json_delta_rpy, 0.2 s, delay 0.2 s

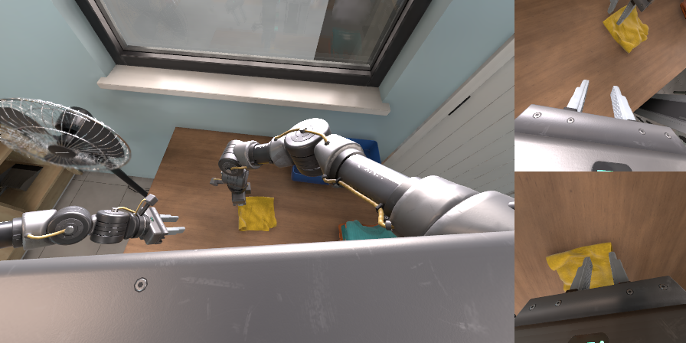R 426 49 58, 0 0 -100, 100 4 0, 32. L 311 259 145, 21 -52 -83, -80 -58 16, 41. Base. Camera 115 -3 854, 48 -3 -88, -6 -100 0

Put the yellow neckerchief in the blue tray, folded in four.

{"right": {"position": {"x": 3.0, "y": 0.1, "z": -0.4}, "rotation": {"roll": 0.0, "pitch": 0.0, "yaw": 7.3}}}
